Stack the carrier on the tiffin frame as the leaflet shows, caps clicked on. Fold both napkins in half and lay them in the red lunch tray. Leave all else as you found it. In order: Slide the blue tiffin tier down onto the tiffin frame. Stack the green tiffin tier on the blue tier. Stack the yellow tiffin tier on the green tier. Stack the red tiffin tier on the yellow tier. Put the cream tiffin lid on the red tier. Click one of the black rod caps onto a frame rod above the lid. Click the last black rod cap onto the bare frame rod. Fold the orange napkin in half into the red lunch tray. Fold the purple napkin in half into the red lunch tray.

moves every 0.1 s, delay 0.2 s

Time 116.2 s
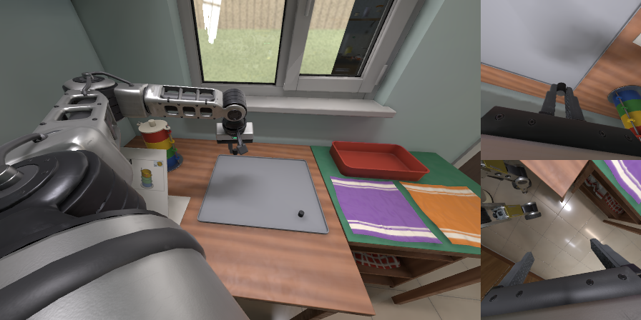C540 R592565242500600501571500571110e605507171 L487587376498593537400501492017e421531337 E545540

L454481518500494501500
L454481518500494501500
L454481518500494500500
L454481517500494500500
L454481517501494501500
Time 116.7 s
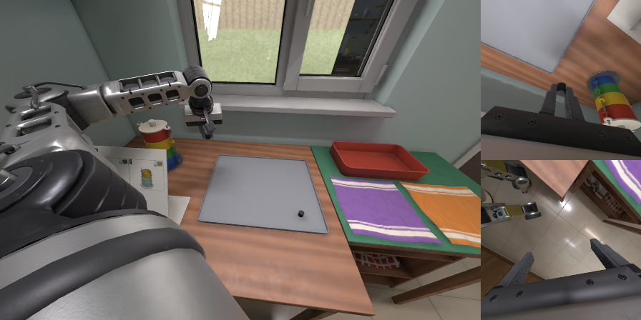C540 R592565242500600501571500571110e605507171 L464577385494593536402501482017e407534326 E545540

L454481518501494501500e491506488
L454481518500494500500e494507492
L453484518500494500500
L453488518500494500500
L451493517500494501500
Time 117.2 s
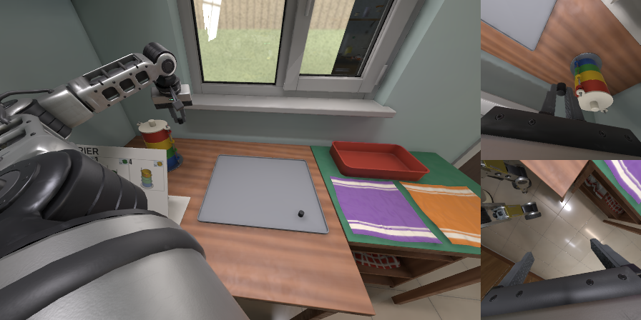C540 R592565242500600501571500571110e605507171 L438567395490593536404501471017e402537320 E545540

L450497516500494501500
L450500516501494500500
L451501517501494500500
L451501516500494501500
L455501515500494501500
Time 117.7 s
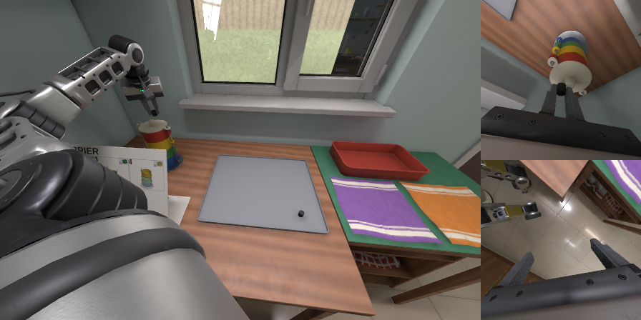C540 R592565242500600501571499571110e605507171 L411565404486593534408501461017e401536319 E545540

L463503513501496501500
L473505510501497501500
L484505506
L493504503
L498502502
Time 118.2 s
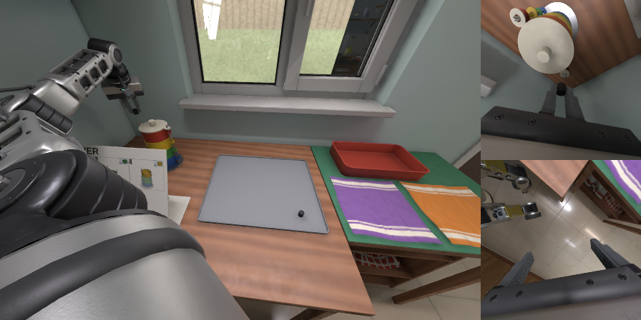C540 R592565242500600501571499571110e605507171 L393567410483593533411500454017e404535322 E545540

hold
hold
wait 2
L500503500
L500507500
L500512499e499505497
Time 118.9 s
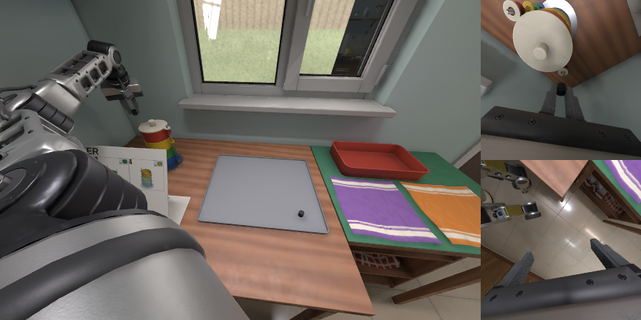C540 R592565242500600501571500571110e605507171 L392568410483593533411500454017e404535322 E545540

L501515500
L500514500
L500513499
L500511500
L500510500
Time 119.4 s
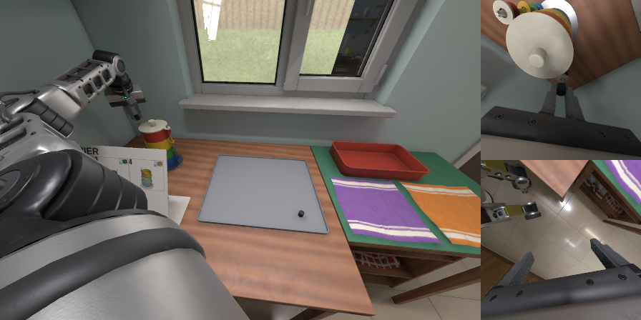C540 R592565242500600501571500571110e605507171 L392575410483593533411500454017e403536321 E545540

L500511500
L501511501
L500515501
L500518501
L500520501
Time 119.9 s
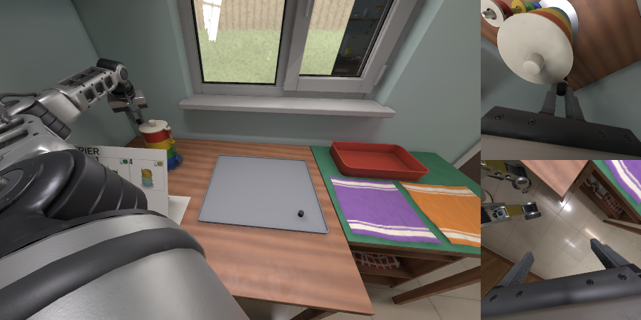C540 R592565242500600501571499571110e605507172 L392578411482592535411500454017e402537321 E545540

L500522501
hold
hold
L500520501
L500516501497500498500
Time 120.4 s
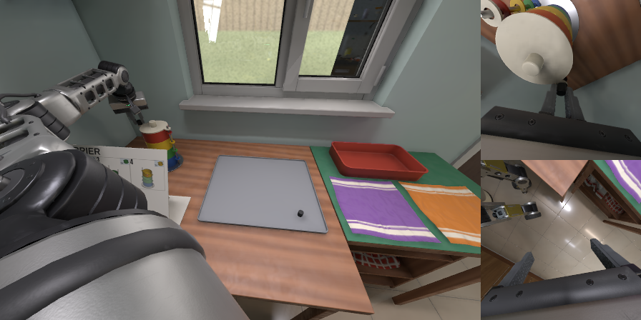C540 R592565243500600501571499571110e605507172 L392578412481591536411500454017e402537321 E545540

L500511500498500499500
L501506500499500499500
L501503500500500499500
L501500500500500500517
hold
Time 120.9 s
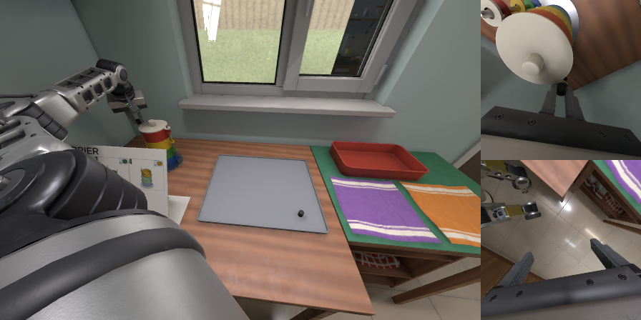C540 R592565242500600501571499571110e605507171 L392578410482591536411500454017e401537319 E545540

hold
hold
L500499500
L501493499
L504486498
L513479494499499499500
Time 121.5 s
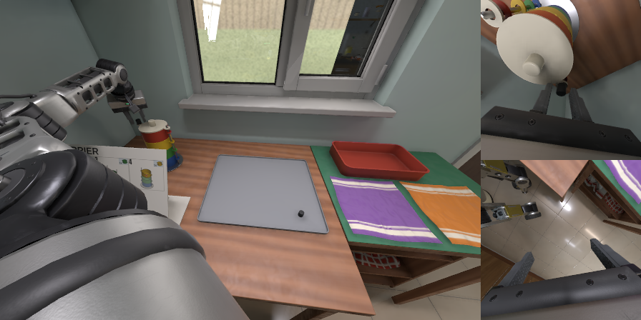C540 R592565242500600501571499571110e605507171 L393577410481591536411500454034e401537319 E545540

L523476489499498498500
L533483484498497498500e499504498
L540494480497496498500
L544504478497496498500
L546511477497496498500
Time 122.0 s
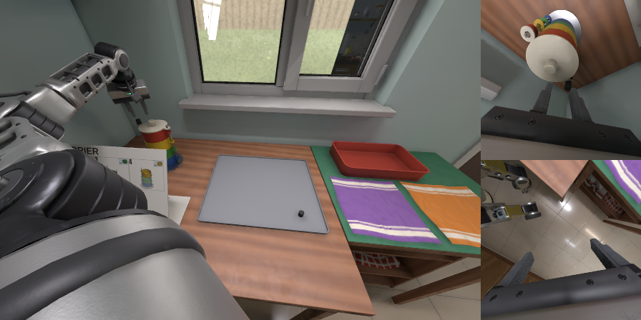C540 R592565242500600501571500571110e605507171 L404568404483593534413501451034e401537318 E545540

L546514477497495497500
L547515477497496497500
L547515477497496497500
L547514477497496497500
L546514477496496497500
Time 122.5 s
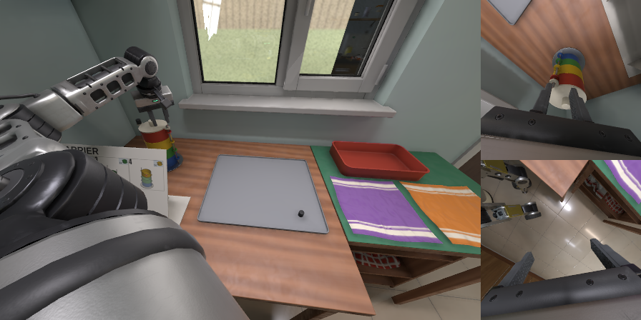C540 R592565242500600501571500571110e605507171 L430573392484595528417502444034e401537318 E545540

L546514478496496497500
L546514478497496497500
L546514477497496497500
L546513477497496497500
L547513478497496497500
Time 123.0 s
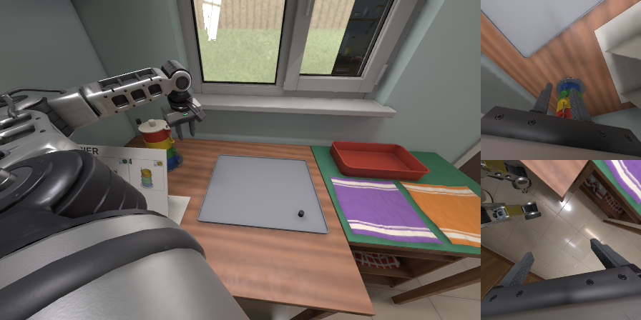C540 R592565242500600501571499571110e605507171 L455581379486597521422503438034e406534325 E545540

L547514478498496498500
L546514477497496498500
Re500499500 L546513477497496497500e528492521
L546513478497496497500e530490520
L546512479498496497500
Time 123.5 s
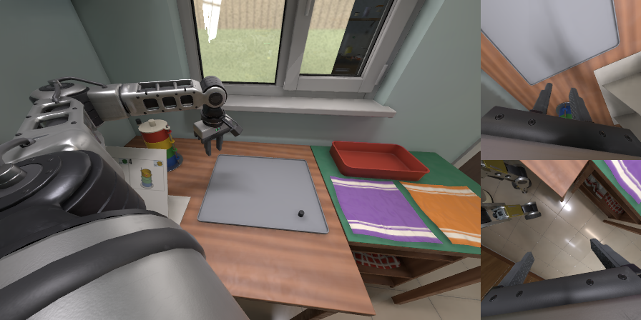C540 R592565242500600501571500571110e605507171 L480588367489598515427502432034e420531336 E545540

L546513477497496497500
L547513478497496497500
L546513478497496497500
L546513477498496497500e544500512
L546513477498496497500e544500509
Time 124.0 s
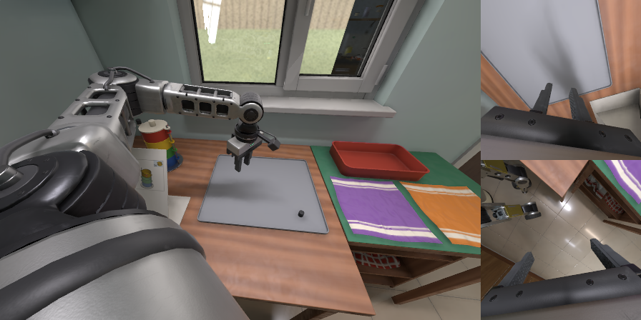C540 R592565242500600501571499571110e605507171 L506596354493599510433502426034e441530346 E545540

L547513478497496497500e546502506
L546513478497496497500
L546512478497496497500
L546513478497496497500
L544514479498496497500
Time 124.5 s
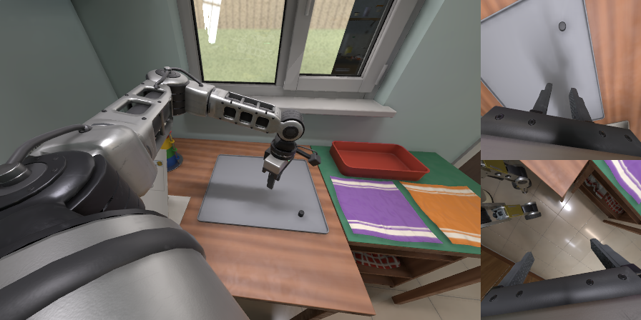C540 R592565242500600501571500571110e605507171 L531603342497600504439501421034e466532349 E545540

L539515481498497498500
L529516486499498498500
L518517492e519509494
L508515497500499499500e508506497
L502511499e502504499
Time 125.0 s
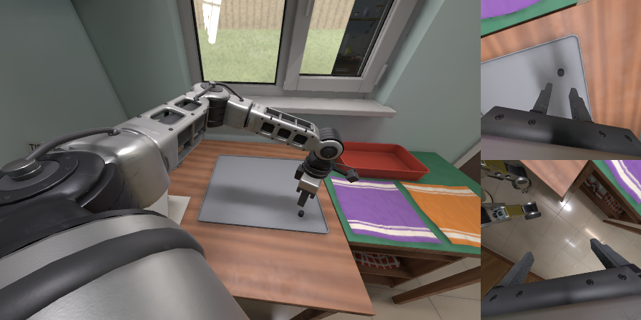C540 R592565242500600501571499571110e605507171 L551611332500600501444500417034e484538345 E545540

L500506500e499503500
hold
hold
hold
L499504500
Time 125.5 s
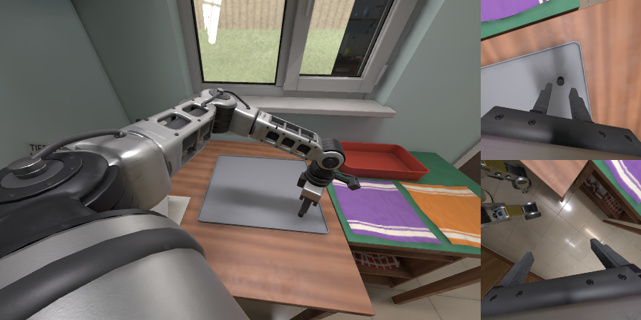C540 R592565242500600501571499571110e605507171 L553615331501600500444501417034e485539345 E545540

L499509501
L499516501499500501500
L499520501
L500521500
L500520500
L500515500
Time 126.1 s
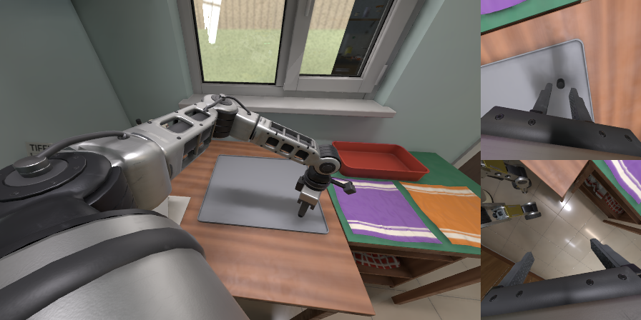C540 R592565242500600501571500571110e605507171 L552624332500600499444499417034e486544344 E545540

L500509500e503501499
hold
hold
L500500500
L500500500500500500466
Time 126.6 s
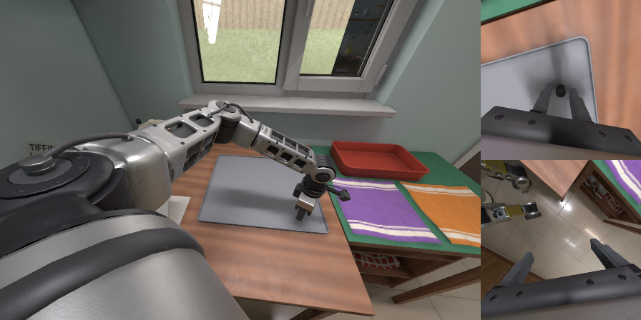C540 R592565242500600501571500571110e605507171 L552628332500600500444499417034e487545344 E545540

hold
hold
hold
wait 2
L500493500
L499485501
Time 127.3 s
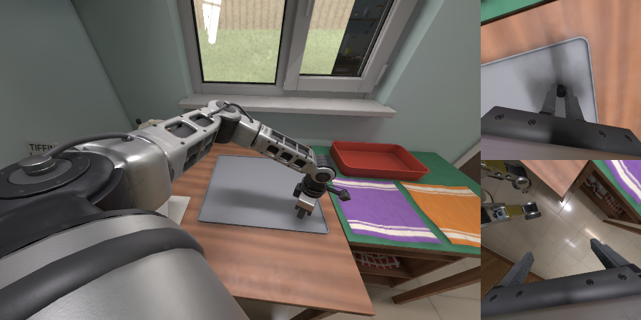C540 R592565242500600501571499571110e605507171 L552628332500600500444499417017e487545343 E545540

L496475502500501500500
L490469505500502500500
L479469511500503500500
L468474516500505500500
L461479519500506501500e459485508
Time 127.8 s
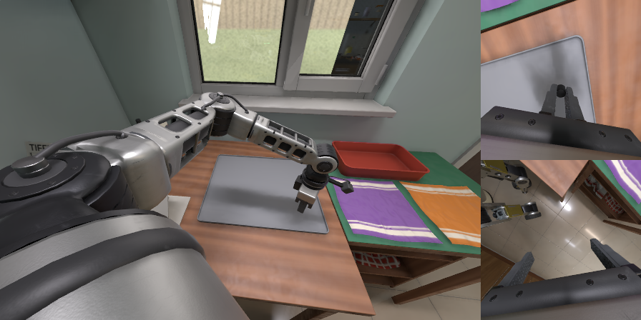C540 R592565242500600501571500571110e605507171 L547615334500600500442500419017e479539347 E545540

L458481521500506501500e457487505
Re499498500 L456482522499507501500e453489502
L456483522499507500500e453492499
L457483522500507500500e454493495
L457481522501507500500
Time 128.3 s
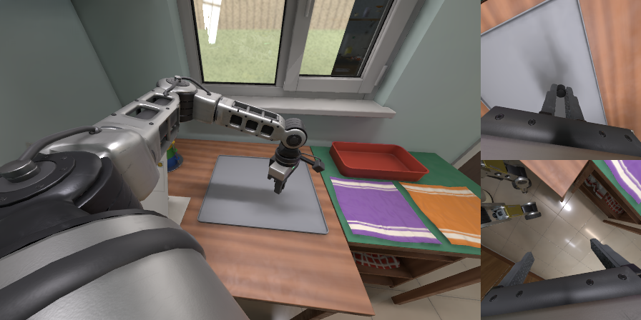C540 R592565242500600501571500571110e605506171 L525604346500600499432500426017e454533349 E545540

L456482521500507501500
L457482522500507501500
L457482522500507501500
L457482522500506500500
L457483522500506500500
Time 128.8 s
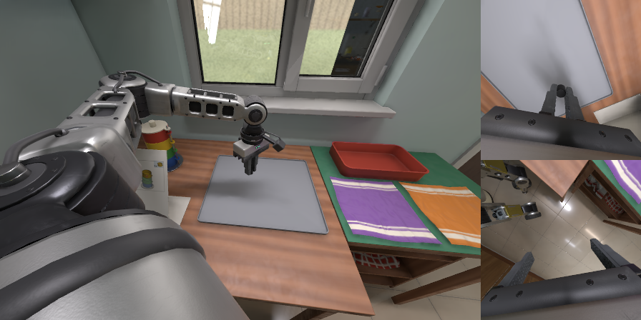C540 R592566242500600501571500571110e605507171 L503596357500600500424500435017e431531343 E545540

L457482522500507501500
L457482522500507501500
L457482522500507500500
L456482522500507500500
L456482522500507501500
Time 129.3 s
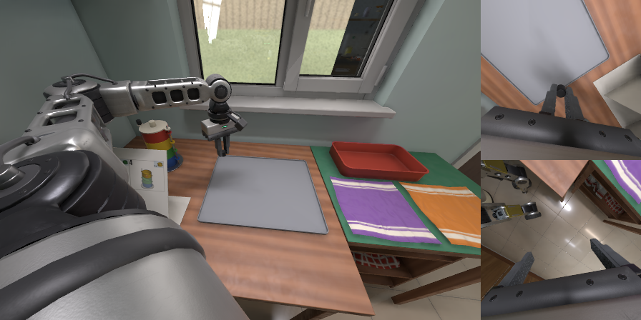C540 R592566242500600501571500571110e605507171 L477585370500600500416500446017e415532333 E545540

L457482522500507501500
L457482522500507501500e491504492
L457482523501507500500e494504494
L457482522501507500500e496502495
L457482522500507501500
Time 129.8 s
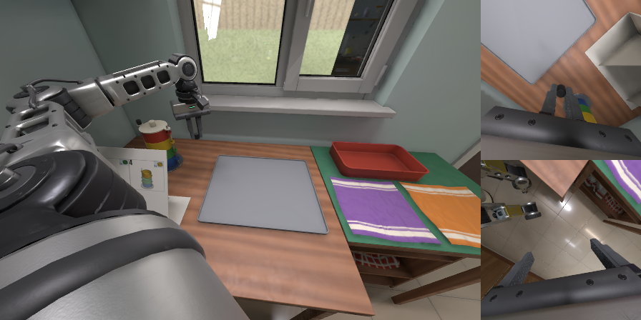C540 R592565242500600501571500571110e605506171 L455575381500600500410500457017e409533327 E545540

L458484523500507501500
L462488526500507501500
L466493528501506501500
L473500525501505501500
L480504519
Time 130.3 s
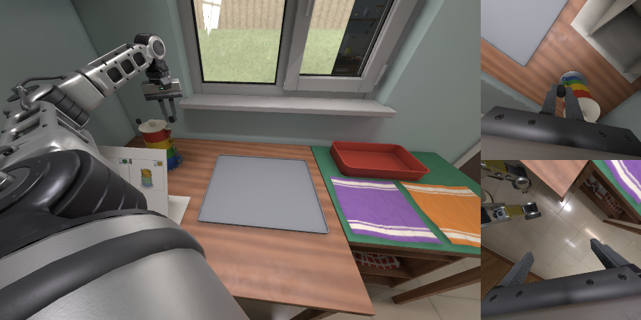C540 R592565242500600501571499571110e605506171 L433566394500600499405500469017e411532330 E545540

L488505512
L495505506500501500500
L498503502500501500500
hold
hold
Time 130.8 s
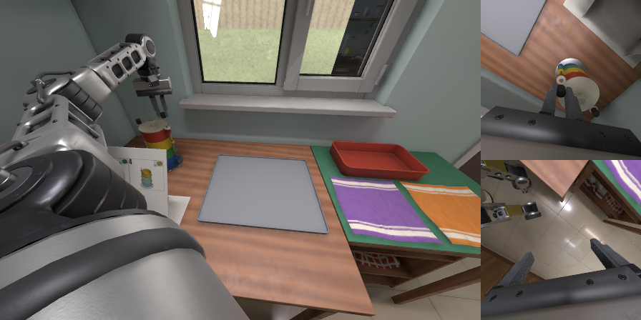C540 R592565242500600501571500571110e605506171 L425568401500600500404500473017e414531332 E545540

hold
hold
L501503500
L500507500
L500512499
L500515499
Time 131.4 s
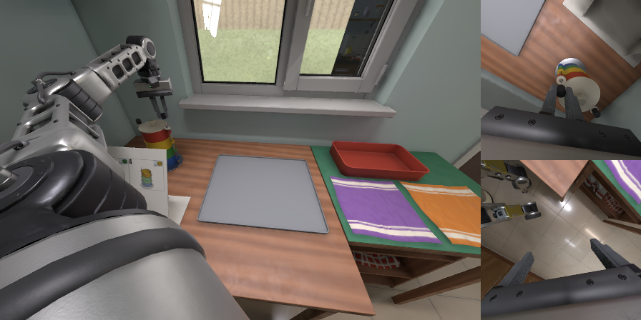C540 R592565242500600501571500571110e605506171 L425570401500600500404500472017e414531332 E545540

L499515500
L499513500
L500511500
L500510500
L500510500
